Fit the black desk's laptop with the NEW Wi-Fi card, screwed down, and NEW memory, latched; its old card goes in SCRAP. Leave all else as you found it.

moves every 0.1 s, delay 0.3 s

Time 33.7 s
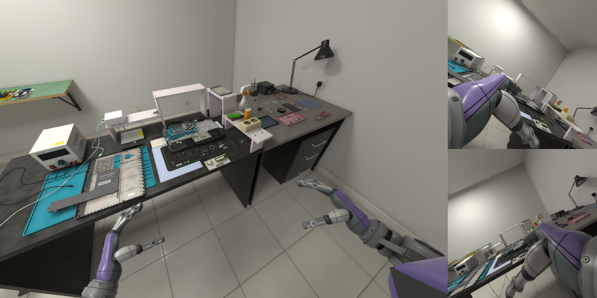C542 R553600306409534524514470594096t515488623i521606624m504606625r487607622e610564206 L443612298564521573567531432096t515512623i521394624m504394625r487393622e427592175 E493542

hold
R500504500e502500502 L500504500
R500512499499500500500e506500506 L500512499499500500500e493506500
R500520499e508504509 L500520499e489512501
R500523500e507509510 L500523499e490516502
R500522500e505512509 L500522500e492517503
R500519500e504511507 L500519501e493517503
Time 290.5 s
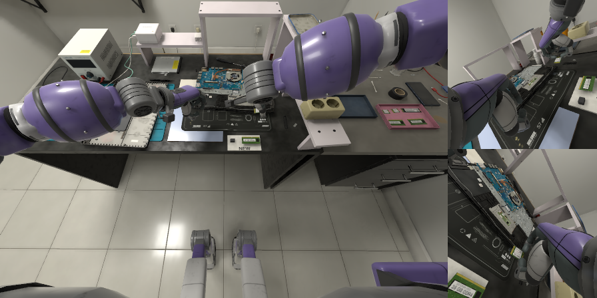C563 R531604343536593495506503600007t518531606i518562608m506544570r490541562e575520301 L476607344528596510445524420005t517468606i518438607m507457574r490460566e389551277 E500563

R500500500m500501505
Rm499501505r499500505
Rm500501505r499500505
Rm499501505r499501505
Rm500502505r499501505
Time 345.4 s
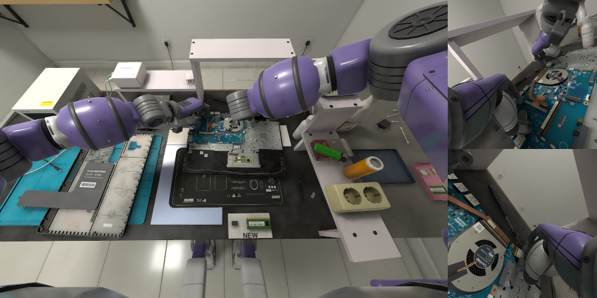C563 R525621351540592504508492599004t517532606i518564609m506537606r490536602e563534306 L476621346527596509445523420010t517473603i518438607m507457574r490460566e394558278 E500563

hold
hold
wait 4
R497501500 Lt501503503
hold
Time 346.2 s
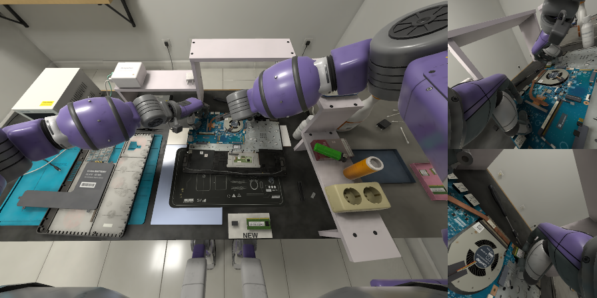C563 R526620351540592504508492599004t517532606i518564609m506537605r490536602e563534306 L476621346527596509445523420010t518473603i518438607m507457574r490460566e394558278 E500563

hold
hold
hold
Lt500503502
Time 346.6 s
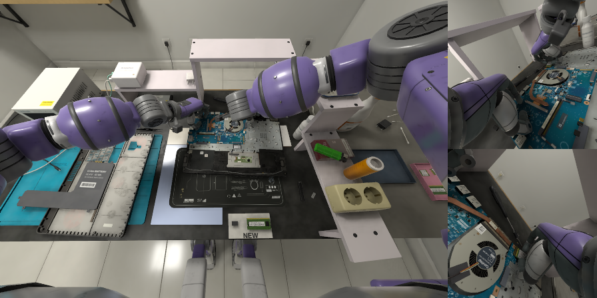C563 R525621351540592504507492599004t517531607i518563608m506537606r490536602e563534306 L476621346527596509445523420010t518473603i518438607m507457574r490460566e394558278 E500563

hold
hold
hold
hold
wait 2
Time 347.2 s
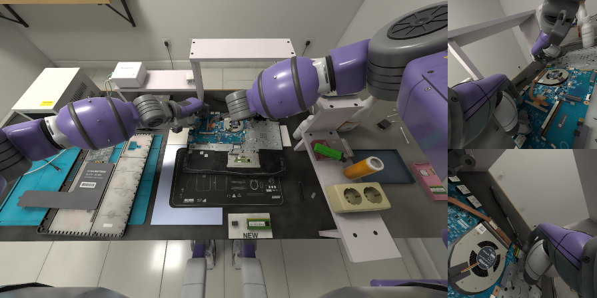C563 R525621351540592504507492599004t517531607i518563608m506537606r490536602e563534306 L476621346527596509445523420010t518473603i518438607m507457574r490460566e394558278 E500563

hold
hold
hold
hold
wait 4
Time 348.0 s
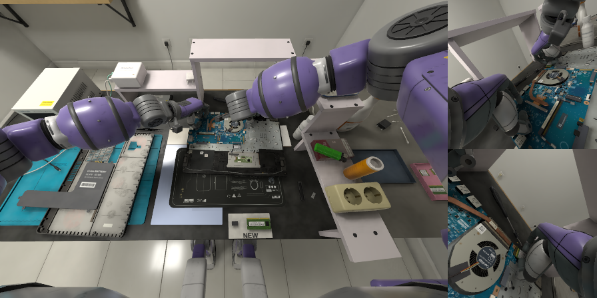C563 R525621351540592504507492599004t518531607i518563608m506537606r490536602e563534306 L476621346527596509445523420010t518473603i518438607m507457574r490460566e394558278 E500563

hold
Lt500503502
hold
hold
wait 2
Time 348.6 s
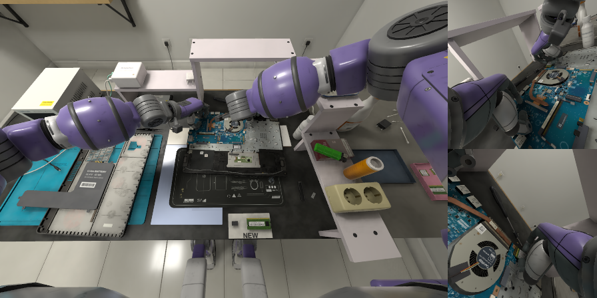C563 R525621351540592504507492599004t517531607i518563608m506538606r490536602e563534306 L476621346527596509445523420010t518473603i518438607m507457574r490460566e394558278 E500563

hold
hold
hold
hold
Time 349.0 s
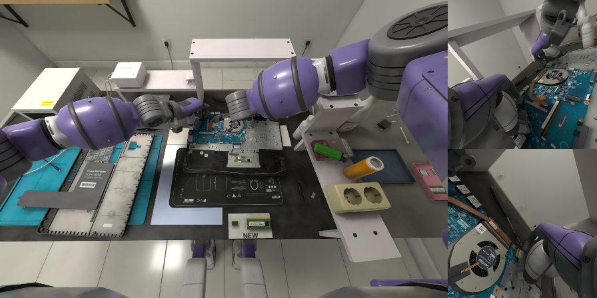C563 R525621351540592504507492599004t517531607i518563608m506537606r490536602e563534306 L476621346527596509445523420010t518473603i518438607m507457574r490460566e394558278 E500563

hold
hold
hold
Lt499503502
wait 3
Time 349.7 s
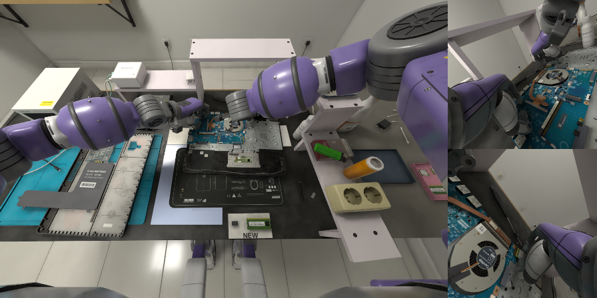C563 R525621351540592504507492599004t517531607i518563608m506538606r490536602e563534306 L476621346527596509445523420010t518473603i518438607m507457574r490460566e394558278 E500563

hold
hold
hold
hold
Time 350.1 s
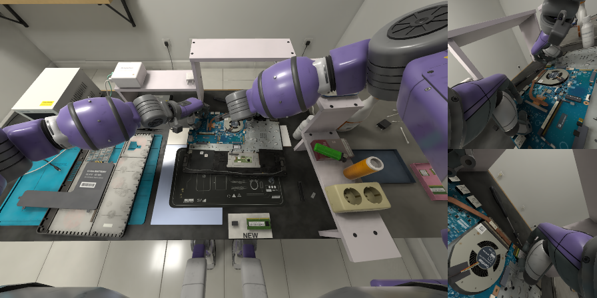C563 R525621351540592504507492599004t517531607i518563608m506538606r490536602e563534306 L476621346527596509445523420010t518473603i518438607m507457574r490460566e394558278 E500563

hold
Lt500503503
hold
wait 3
R499501501
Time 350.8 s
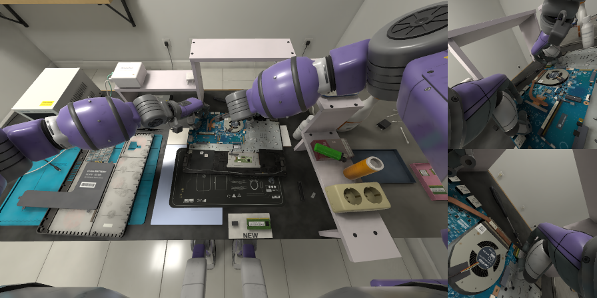C563 R525621351540592504507492599005t517531607i518563608m506537606r490536602e563534306 L476621346527596509445523420010t518473603i518438607m507457574r490460566e394558278 E500563

L501512498
R499501501
R498501501 Lt501503502
L502513499
R497501501
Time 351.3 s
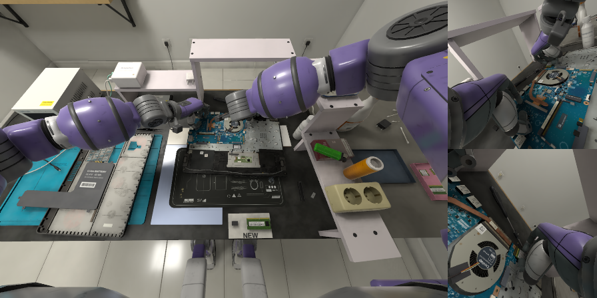C563 R525621351540592504507492599004t517531607i518563608m506538606r490536602e563534306 L477621346527596509445523420010t517473603i518438607m507457574r490460566e394558278 E500563

L502513498
hold
hold
Lt502502503
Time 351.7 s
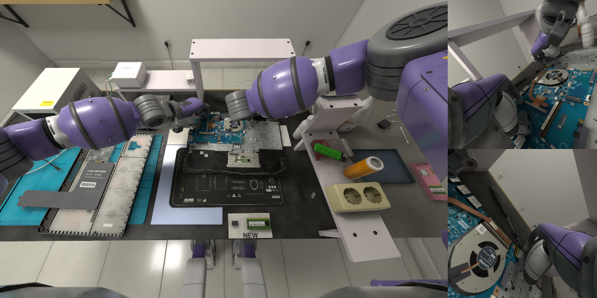C563 R525621351540592504508492599004t517531607i518563608m506538606r490536602e563534306 L477621346527596509445523420011t517474603i518438607m507457574r490460566e394558279 E500563

hold
Lt503502503
hold
hold
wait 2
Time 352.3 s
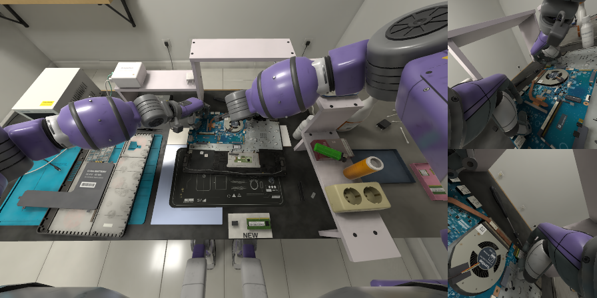C563 R525621351540592504508492599005t517531607i518563608m506538606r490536602e563534306 L477621346527596509444523420011t517474603i518438607m507457574r490460566e394558279 E500563

Lt503503503
hold
hold
Lt504502503
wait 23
Rr499506506
hold
Rr499506505
Rr499505504
Rr499504504
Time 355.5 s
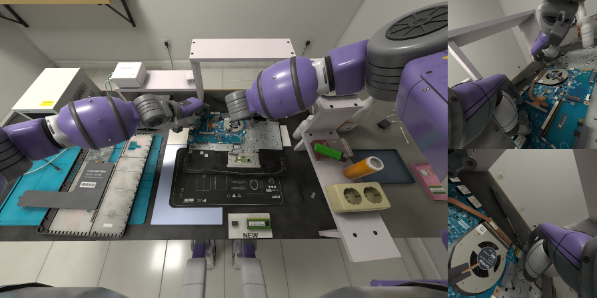C563 R525621351540592504508492599005t517531607i518563608m506538606r490539605e563534306 L477621346527596509444523420011t518474603i518438607m507457574r490460566e394558279 E500563

hold
Rr500502503
hold
hold
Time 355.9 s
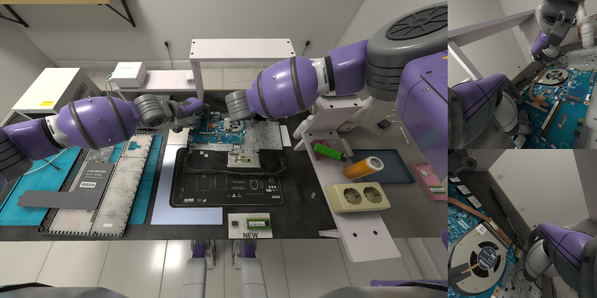C563 R525621351540592504508492599005t517531607i518563608m506538606r488546612e563534306 L477621346527596509444523420011t518474603i518438607m507457574r490460566e394558279 E500563

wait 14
Lt504502502
hold
hold
hold
hold
hold
Lt503501503
hold
R497501501499499499500
R497501501499498498500
R497501501498498498500
R497501501498498498500
hold
R497501501499499499500
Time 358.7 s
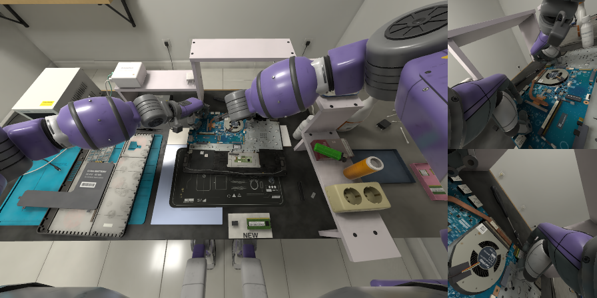C563 R525621351542591504506493600005t517531607i518563608m506538606r489547613e563534306 L477621346527596509444523420010t518473603i518438607m507457574r490460566e394558279 E500563

hold
hold
hold
hold
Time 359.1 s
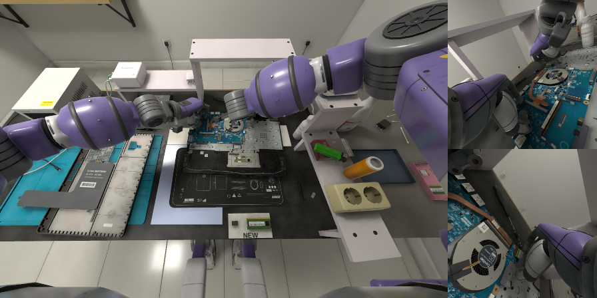C563 R525620351544590504504494600005t517531607i518563608m506537606r489547613e562534306 L477621346527596509444523420010t518473603i518438607m507457574r490460566e394558279 E500563

hold
Lt502502502
hold
hold
hold
hold
hold
hold
hold
hold
hold
hold
Lt502501503
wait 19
Lt503501502
hold
hold
hold
hold
hold
hold
hold
hold
hold
hold
hold
hold
hold
hold
Rr500504503 Lt502501502
hold
hold
Rr499502502
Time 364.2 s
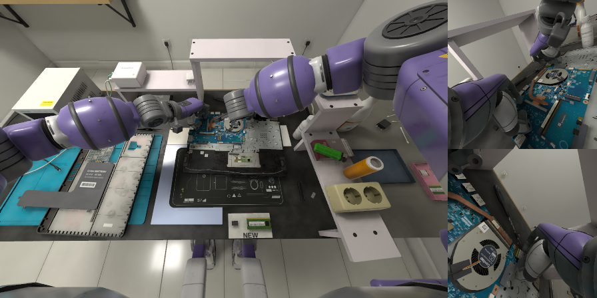C563 R525620351544590504504494600005t517531607i518563608m506537606r489547614e562534306 L476621346527596509444523420009t518472603i518438607m507457574r490460566e394558278 E500563

Rr499502502
hold
hold
hold
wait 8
